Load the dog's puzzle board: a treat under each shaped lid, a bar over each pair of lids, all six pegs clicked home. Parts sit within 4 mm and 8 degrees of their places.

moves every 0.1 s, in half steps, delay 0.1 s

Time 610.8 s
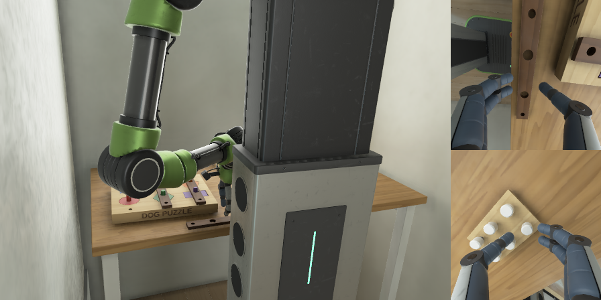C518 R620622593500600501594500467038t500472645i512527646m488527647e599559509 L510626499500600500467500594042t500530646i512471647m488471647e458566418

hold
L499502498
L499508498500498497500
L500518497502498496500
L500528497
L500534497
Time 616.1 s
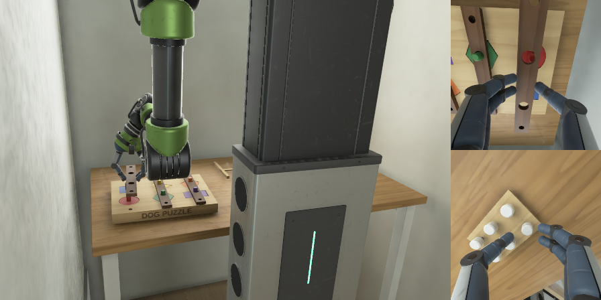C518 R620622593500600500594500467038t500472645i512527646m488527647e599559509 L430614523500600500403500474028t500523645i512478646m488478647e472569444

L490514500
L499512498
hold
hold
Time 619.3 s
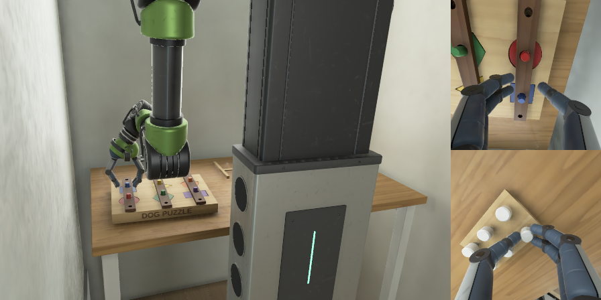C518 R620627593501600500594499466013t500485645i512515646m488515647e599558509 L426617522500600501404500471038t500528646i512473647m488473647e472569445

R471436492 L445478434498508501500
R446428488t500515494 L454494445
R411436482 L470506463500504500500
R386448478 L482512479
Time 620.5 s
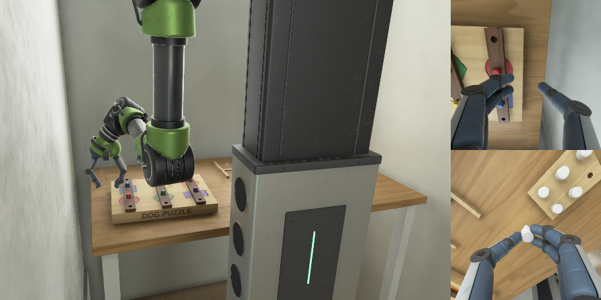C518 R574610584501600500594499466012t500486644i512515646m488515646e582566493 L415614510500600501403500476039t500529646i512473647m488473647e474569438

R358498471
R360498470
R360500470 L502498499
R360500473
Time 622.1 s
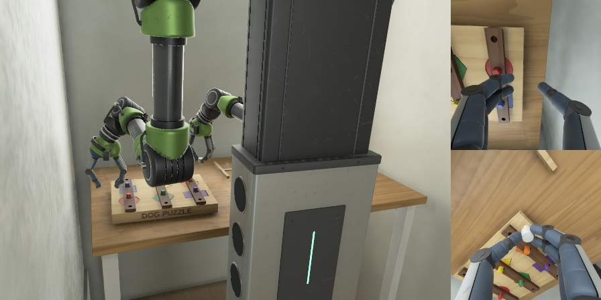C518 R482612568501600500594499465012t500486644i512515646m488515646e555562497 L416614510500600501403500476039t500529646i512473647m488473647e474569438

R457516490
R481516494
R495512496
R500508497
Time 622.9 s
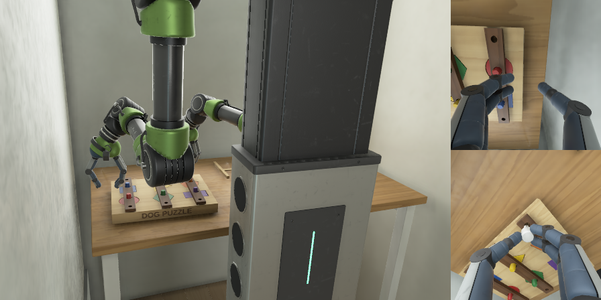C518 R471616566500600500594500465012t500486644i512515646m488515646e550559499 L415614510500600501403500476039t500529646i512473647m488473647e474569438

hold
R502500499498500497500
R503502500497500492500
R501508502496500491500
R502514499496500491500
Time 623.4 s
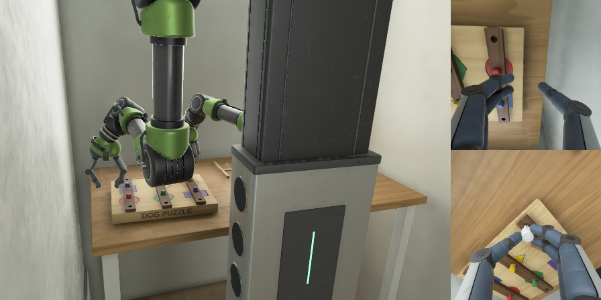C518 R471616566502600499593497465012t500486644i512515646m488515646e549559500 L416614510500600501403500476039t500529646i512473647m488473647e474569438

R502520499
R502522499
R502526499
R502526499
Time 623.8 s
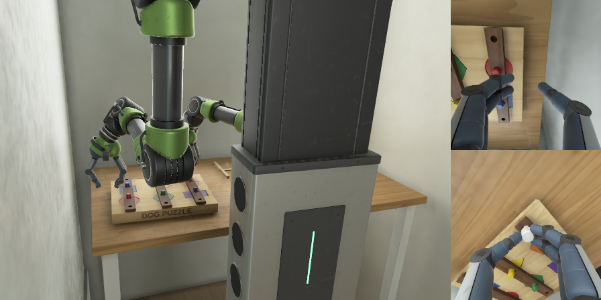C518 R471619566506600497593494465011t500486644i512515646m488515646e547557501 L415614510500600501403500476039t500529646i512473647m488473647e474569438

R503528498
R503530498
R503526498
R505526496
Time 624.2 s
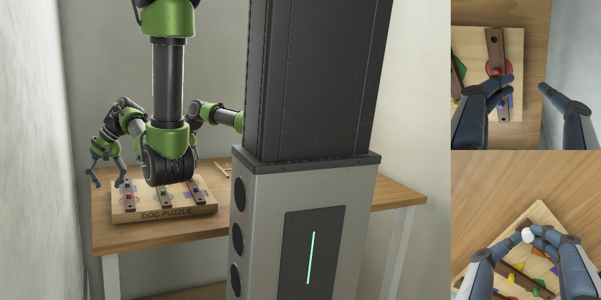C518 R471622566506600497593494465011t500487644i512515646m488515646e547557502 L416614509500600501403500476039t500529646i512473647m488473647e474569438

R503522498
hold
hold
hold
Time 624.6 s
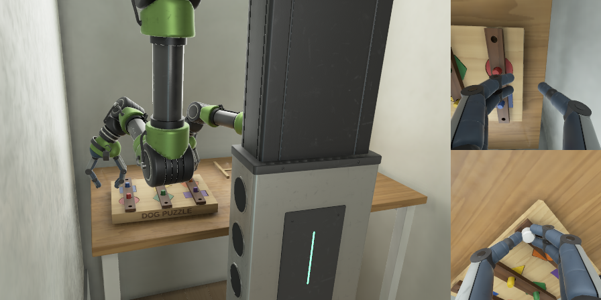C518 R471624566506600497593494465011t500487644i512515646m488515646e546557502 L416614510500600501403500476039t500529646i512473647m488473647e474569438

Rt500510496i500491497m500490497
R506506498t500504499i500497499m500497499
R506502498t500499500i500501500m500501500
Rt500498500i500502500m500502500
R504500499t500497500i500503500m500503500
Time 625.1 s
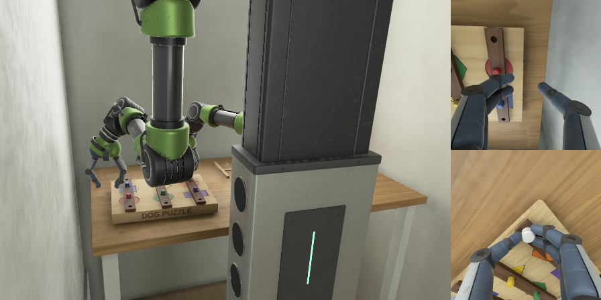C518 R471624566506600497593494465014t500486644i512517646m488517646e546557502 L415614510500600501403500476039t500529646i512473647m488473647e474569438

R503494498t500496500i500504500m500504500
R506484498t500496500
R510472500t500496500
R520462503t500497501
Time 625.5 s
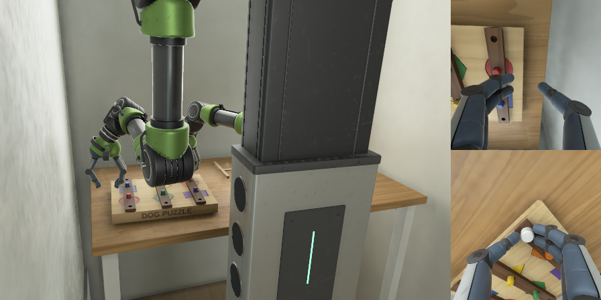C518 R472623566506600497593494465021t500482644i512520646m488520646e547557502 L415614510500600501403500476039t500529646i512473647m488473647e474569438

R548464511t500497501i500501500
R582468519t500497501m500501500
R612476529501500502500
R630482533t500498501
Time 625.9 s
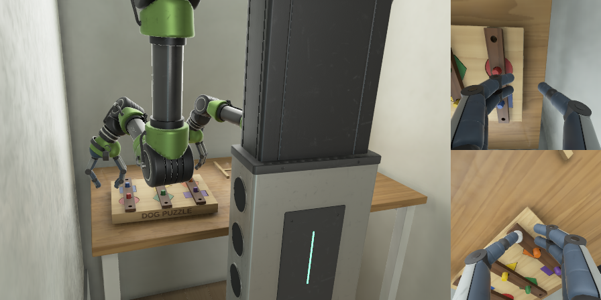C518 R480618568506600497593494465025t500479645i512521646m488521646e551559500 L415614510500600501403500476039t500529646i512473647m488473647e474569438

R636488535
R639490536501498502500
R638494534 L502498499
R638494534i500501500
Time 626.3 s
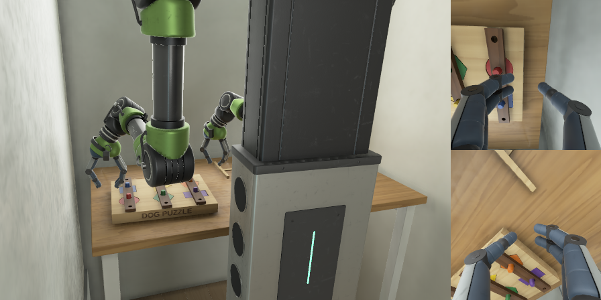C518 R501616574504600498594496465027t500477646i512521646m488522646e561563497 L416614510500600501403500476039t500529646i512473647m488473647e474569438

R638496534500500500500
R639496536500500500500
R639498536
R639498536501500502500
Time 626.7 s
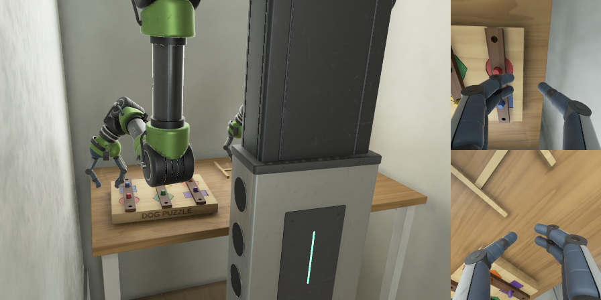C518 R524615580503600498594496465028t500477646i512522646m488522646e569565495 L416614510500600501403500476039t500529646i512473647m488473647e474569438

R638500534
R638500534
R638500534
R636500535500498500500
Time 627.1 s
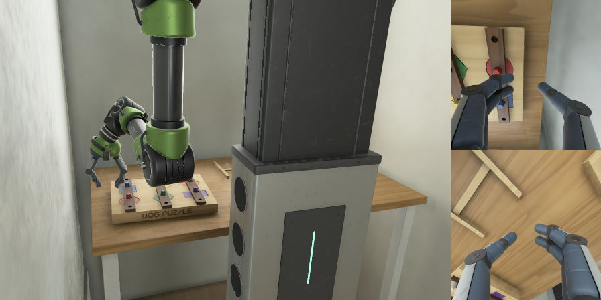C518 R546615586502600499594497465028t500477646i512522646m488522646e575566495 L416614510500600501403500476039t500529646i512473647m488473647e474569438

R638500537
R638502537501500502500
R639502536
R638504534
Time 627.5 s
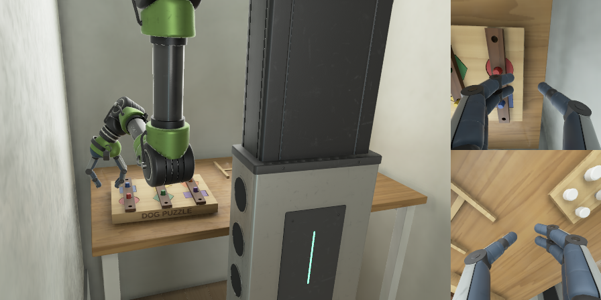C518 R568616592501600499594498466028t500477646i512522646m488522646e580564500 L416614510500600501403500476039t500529646i512473647m488473647e474569438

R638504534
R638506534501498502500
R638510534
R635512534
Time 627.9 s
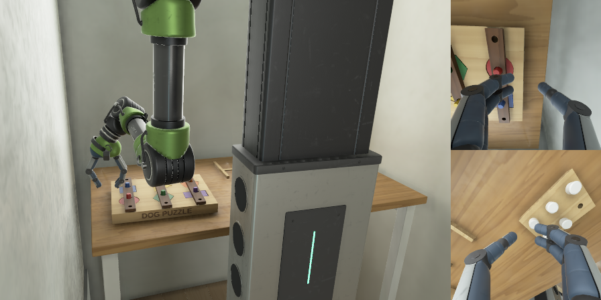C518 R594617599500600499594500466028t500477646i512522646m488522646e590560509 L416614510500600501403500476039t500529646i512473647m488473647e474569438

R627520533
R614526529502500499500
R583534520
R549538508
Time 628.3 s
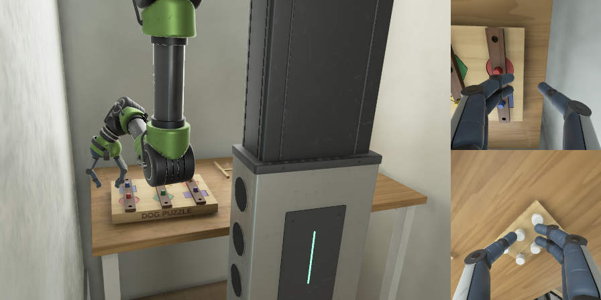C518 R611621603500600499594500466028t500477646i512522646m488522646e597555516 L416614510500600501403500476039t500529646i512473647m488473647e474569438

R521534502
R506526498
R500516497
R499510498
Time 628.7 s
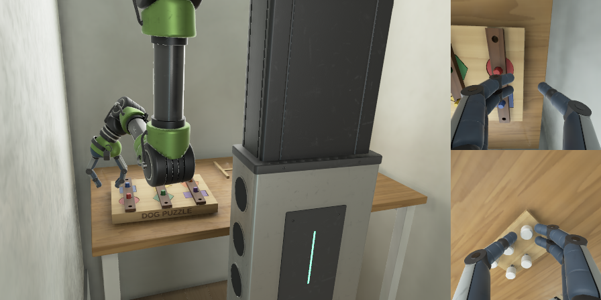C518 R616626604500600500594500466028t500477646i512522646m488522646e601552520 L416614510500600501403500476039t500529646i512473647m488473647e474569438

hold
hold
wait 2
Rt500505500i500496500m500496500
R499500498
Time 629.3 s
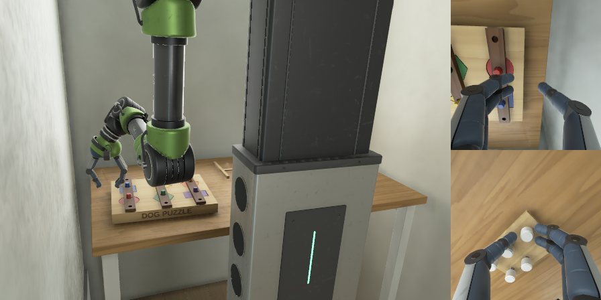C518 R616627604500600500594500466028t500477646i512522646m488522646e601552520 L416614510500600501403500476039t500529646i512473647m488473647e474569438

Rt500505500
Rt500505500i500496500m500496500
Rt500505500i500496501m500496501
Rt500505500
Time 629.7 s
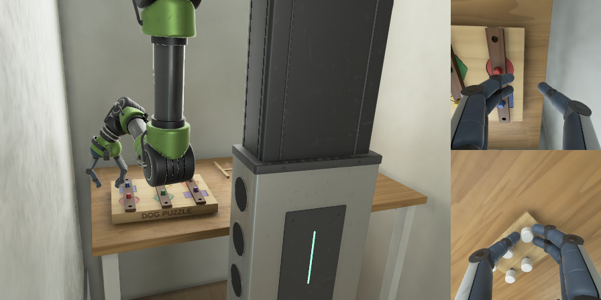C518 R616628605500600500594500466017t500483646i512518646m488517646e601552521 L416614510500600501403500476039t500529646i512473647m488473647e474569438

R500494497t500501500i500495500m500501500
R500486497t500504498i500497498m500497498
R498474497t500511495i500492496m500492496
R498460497t500516493i500489495m500488496
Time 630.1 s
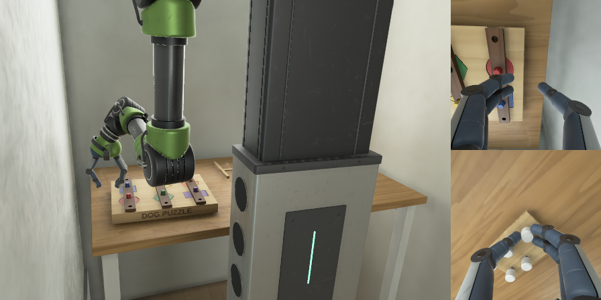C518 R616627605500600500594500466014t500485646i512516647m488517646e601552520 L416614510500600501403500476039t500529646i512473647m488473647e474569438

R484446489t500512495i500491497m500490497
R465434476500498500500
R438434457500496500500
R414442442500492500500t500513494i500490496m500489496
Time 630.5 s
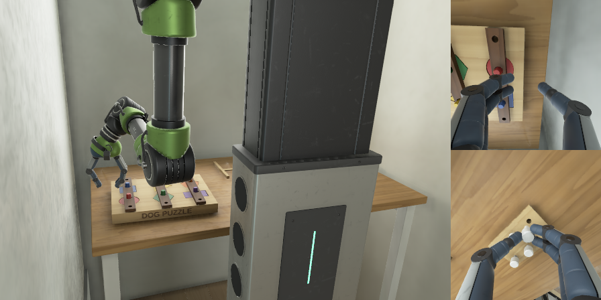C518 R613618603500600500594500467012t500486645i512515646m488516646e599554517 L416614510500600501403500476039t500529646i512473647m488473647e474569438

R394458429498492501500t500514494i500489496m500488496
R385470423498490501500t500516493i500488495m500487495
R381480421498492501500
R380488420500492500500t500515493
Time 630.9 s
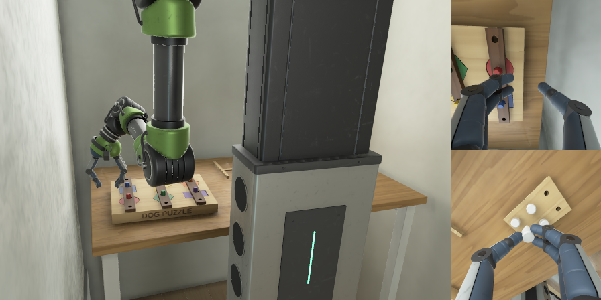C518 R596611592500600500596500471012t500487644i512515646m488516646e591562506 L416614510500600501403500476039t500529646i512473647m488473647e474569438

R380494420500492500500
R380496420498490501500
R380498420500490503500
R381498421500490503500
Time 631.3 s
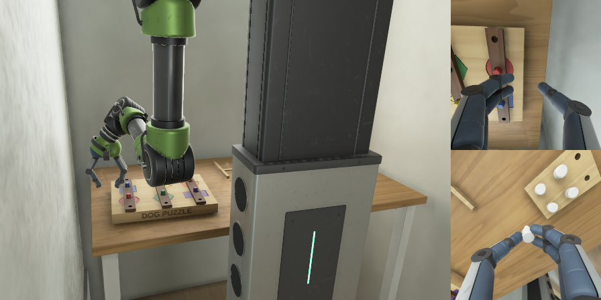C518 R576610580501600500597499476011t500487644i512515646m488516646e583567492 L416614510500600501403500476039t500529646i512473647m488473647e474569438

R381500421500490503500
R381500421498492501500
R381500421500492500500
R383498420500492500500
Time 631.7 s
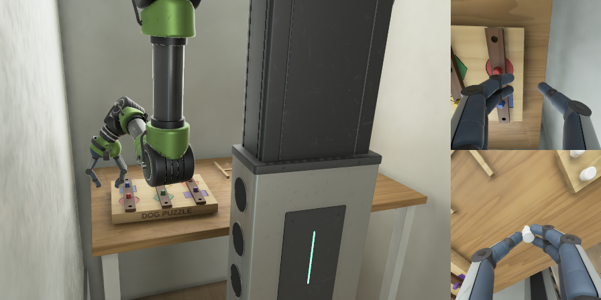C518 R557610567501600500598499481011t500487644i512515646m488516646e580569480 L416614510500600501403500476039t500529646i512473647m488473647e474569438

R382498419501490502500
R382498419500490503500
R381500421500490503500
R381500421500492503500
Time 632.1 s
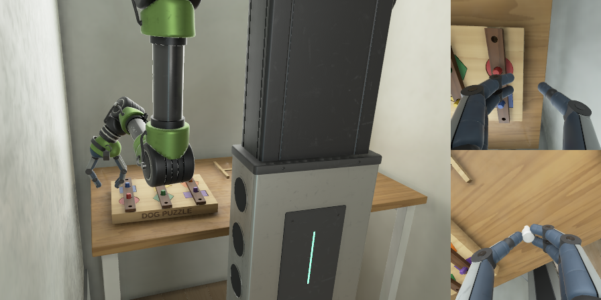C518 R537610555501600500599499486011t500487644i512515646m488516646e580569472 L416614510500600501403500476039t500529646i512473647m488473647e474569438

R381500421500492503500
R381498421500492503500
R381498421498490501500
R381500421498490501500
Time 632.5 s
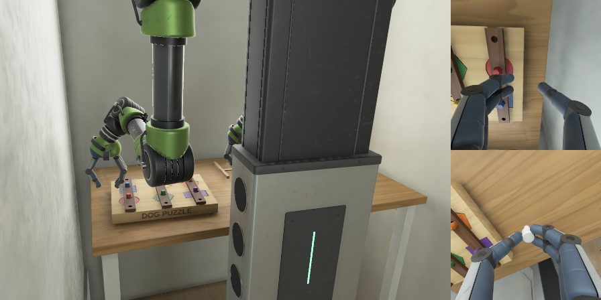C518 R518610542501600500600499491011t500487644i512515646m488516646e581569469 L416614510500600501403500476039t500529646i512473647m488473647e474569438

R381500421498490501500
R381500421500492503500
R381500421501492502500
R383500420501492502500
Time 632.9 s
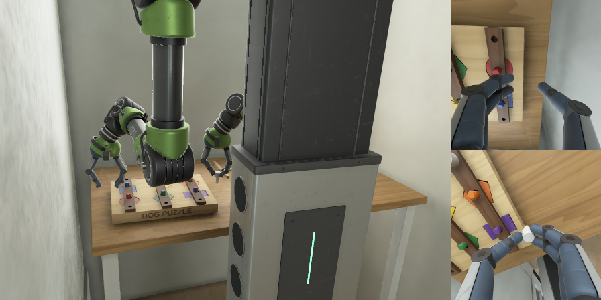C518 R498611530501600500600499496011t500487644i512515646m488516646e579569471 L416614510500600501403500476039t500529646i512473647m488473647e474569438

R383502420500490503500
R381502421500490503500
R384506422498490501500
R386508425498492501500
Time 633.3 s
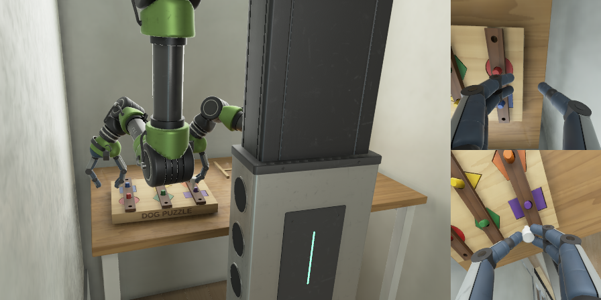C518 R479611517501600500600499501011t500487644i512515646m488516646e572569475 L416614510500600501403500476039t500529646i512473647m488473647e474569438

R402510433498492501500
R426512448
R452514466
R477516482
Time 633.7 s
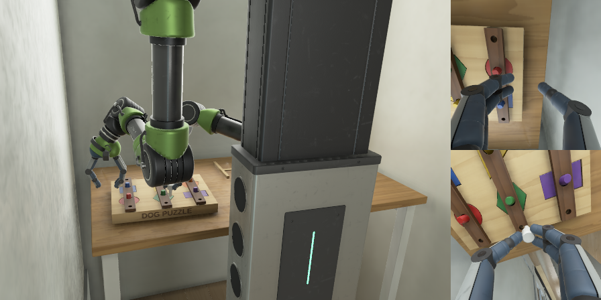C518 R462613507501600500600499505011t500487644i512515646m488516646e560567477 L415614510500600501403500476039t500529646i512473647m488473647e474569438

R491514492
R500510497
R502506499
hold
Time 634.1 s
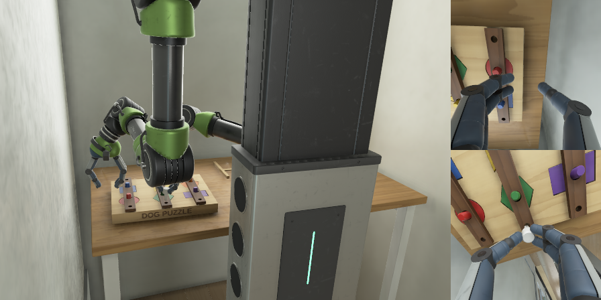C518 R461615506500600500600500506011t500487644i512515646m488516646e559567477 L416614510500600501403500476039t500529646i512473647m488473647e474569438

hold
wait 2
R502500499502500499500
R500502500501498494500
R499504498500498490500
